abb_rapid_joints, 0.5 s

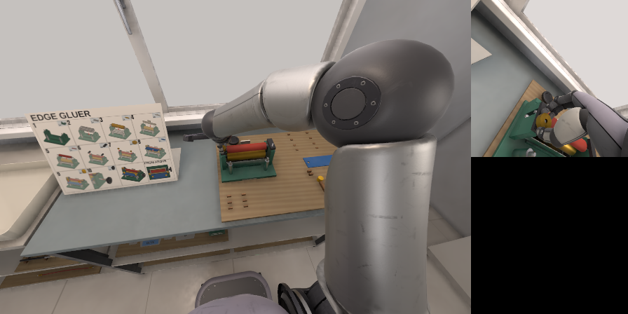R joints 148 1 28 102 -69 -38 88, 538 -23 919, -1 0 -100, 97 -26 -1, 19, tips 10 23 104, 20 54 105, 5 55 104, -8 36 47. Torso joints 660. Base. Head -8 49. Camera 128 -11 1330, 65 -10 -75, -15 -99 0
MoveAbsJ [148.3,0.6,28.1,101.9,-69.0,-37.7,88.5], vmax, fine, tool0;
g_MoveTo 18.7;
Set_thumb [9.7,23.5,103.9];
Set_index [19.9,54.4,104.9];
Set_middle [4.8,55.1,104.5];
Set_ring [-8.3,35.6,46.9];
Set_torso [659.7];
Set_base [0.0,0.0,0.0];
Set_head [-8.5,48.6];

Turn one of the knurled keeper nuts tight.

MoveAbsJ [148.3,-3.8,27.8,99.3,-64.5,-43.2,96.0], vmax, fine, tool0;
g_MoveTo 3.0;
Set_thumb [17.6,40.9,98.8];
Set_index [17.9,45.3,102.0];
Set_middle [5.3,47.4,101.5];
Set_ring [-8.3,36.6,46.8];
Set_base [-0.2,-0.2,0.0];
